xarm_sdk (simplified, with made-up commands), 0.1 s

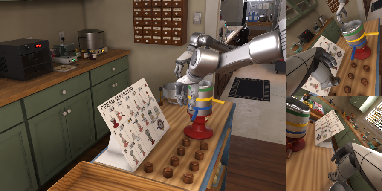R 690 -178 234, -1 0 -100, 59 81 0, 37, tips 14 24 134, 26 77 135, 6 77 135, -11 44 72. L 528 311 270, 0 1 -100, -76 64 0, 39, tips 14 -23 134, 26 -79 136, 7 -79 135, -11 -43 71. Base. Camera 267 1254 679, 41 -84 -35, -90 -43 -2
right.set_servo_cartesian([690.1, -178.1, 234.1, -179.8, -0.3, 144.1])
right.set_gripper_position(304)
right.move_thumb(14.2, 23.7, 134.1)
right.move_index(25.8, 77.0, 135.2)
right.move_middle(6.3, 76.9, 135.3)
right.move_ring(-10.7, 43.5, 71.6)
left.set_servo_cartesian([527.5, 310.8, 269.5, 179.9, 0.4, -130.1])
left.set_gripper_position(321)
left.move_thumb(14.1, -23.4, 133.7)
left.move_index(25.5, -79.0, 135.5)
left.move_middle(6.6, -78.6, 135.1)
left.move_ring(-10.7, -43.1, 70.9)
base.move(0.0, 0.0, 0.0)

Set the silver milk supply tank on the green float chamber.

right.set_servo_cartesian([714.8, -218.3, 208.2, -180.0, 0.3, 143.1])
right.set_gripper_position(297)
right.move_thumb(14.2, 24.7, 134.0)
right.move_index(25.7, 76.4, 135.2)
right.move_middle(7.3, 76.5, 135.3)
right.move_ring(-10.7, 43.3, 70.5)
left.set_servo_cartesian([527.5, 310.9, 269.5, 179.9, 0.4, -130.1])
left.move_thumb(14.4, -23.3, 133.7)
left.move_index(25.5, -78.3, 134.7)
left.move_middle(6.6, -78.6, 135.0)
left.move_ring(-10.7, -43.1, 70.5)
base.move(0.1, 0.1, 0.0)
